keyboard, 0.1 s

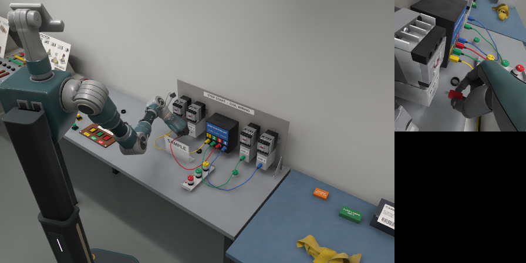R -84 1156 1508, 26 92 28, 75 -1 -66, 3, tips 16 34 124, 16 58 125, 7 45 62, -10 43 56, -22 42 51. Base. Camera 1255, -1 61 80, 100 2 0

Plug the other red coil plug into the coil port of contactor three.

> d1 f2 w1 x3
